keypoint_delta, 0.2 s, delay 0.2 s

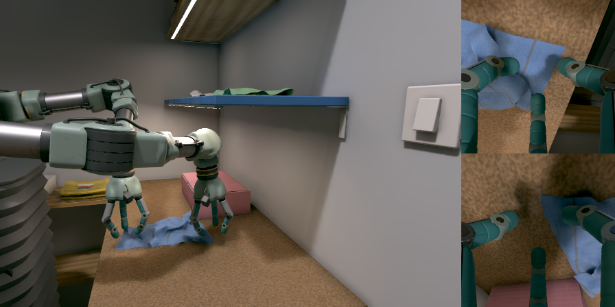R -44 347 774, 11 99 6, -84 6 53, 50, tips 0 -32 147, 33 16 148, -27 16 147. L -283 338 738, 0 100 0, -56 0 -83, 46, tips 0 31 147, 26 -15 147, -27 -15 147. Base. Camera 385, 0 17 99, 100 -1 0

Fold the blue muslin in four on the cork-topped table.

R478511508472506489479498484t500500500i495500499m500500500 L500521502505499501495499497t500500500i500500500m500500500 B500500500
